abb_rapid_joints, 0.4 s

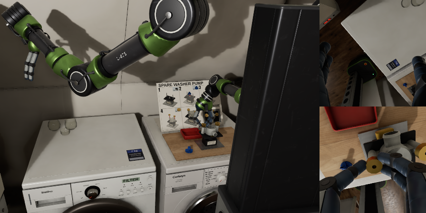R joints -10 28 60 36 -81 97, 624 -64 134, 1 -7 -100, -1 -100 7, 18, tips 0 -18 144, 12 16 146, -12 18 146. L joints 55 49 77 49 -112 114, 516 681 467, 10 2 -99, 81 -58 7, 126, tips 0 75 145, 12 -74 147, -12 -74 147. Torso joints 837. Base. Camera -576 375 772, 91 -15 -40, -15 -99 3
T_ROB_R: MoveAbsJ [-10.4,27.7,59.9,35.9,-81.2,97.2], vmax, fine, tool0;
T_ROB_R: g_MoveTo 17.7;
T_ROB_R: Set_thumb [0.0,-17.7,144.3];
T_ROB_R: Set_index [11.5,15.8,145.8];
T_ROB_R: Set_middle [-11.5,18.4,146.1];
T_ROB_L: MoveAbsJ [54.5,49.3,77.2,48.8,-112.2,114.0], vmax, fine, tool0;
T_ROB_L: g_MoveTo 126.1;
T_ROB_L: Set_thumb [0.0,75.2,145.4];
T_ROB_L: Set_index [11.5,-74.1,146.5];
T_ROB_L: Set_middle [-11.5,-74.1,146.5];
Set_torso [836.7];
Set_base [0.0,0.0,0.0];

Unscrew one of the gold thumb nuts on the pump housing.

T_ROB_R: MoveAbsJ [-11.9,40.5,37.8,25.3,-105.2,43.7], vmax, fine, tool0;
T_ROB_R: g_MoveTo 2.4;
T_ROB_R: Set_thumb [0.0,-6.7,140.3];
T_ROB_R: Set_index [11.5,8.8,142.8];
T_ROB_R: Set_middle [-11.5,8.4,143.1];
Set_base [0.0,0.1,0.0];
